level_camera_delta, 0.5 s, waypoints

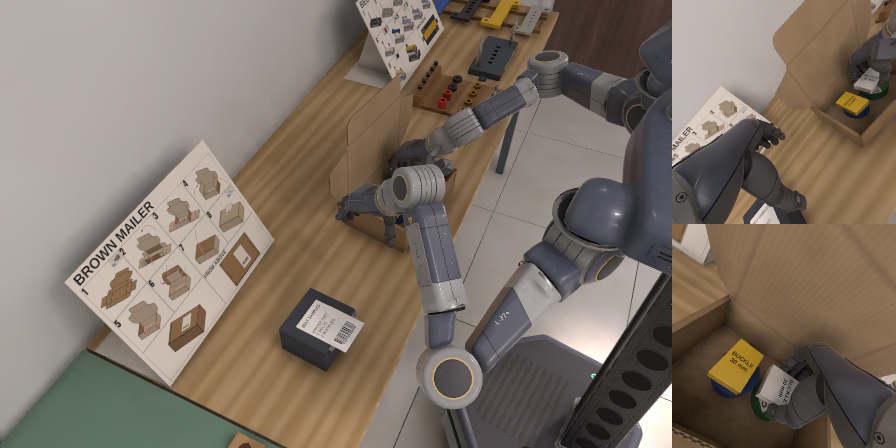R 161 998 1053, 0 100 0, -82 0 57, 45, tips 15 15 125, 20 75 126, 4 75 125, -12 76 122, -27 72 109. L 57 859 777, -1 100 1, 65 2 -76, 86, tips 15 4 124, 21 -98 126, 4 -97 126, -13 -98 122, -28 -98 106. Base. Camera 1063, -1 74 67, 100 2 0

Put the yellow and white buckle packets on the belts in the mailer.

R500518501500500500486t500511498i501494499m500497499r500498500l500500500 L499500499500500500499t500500500m500500500r500500500l500500500 B500500500
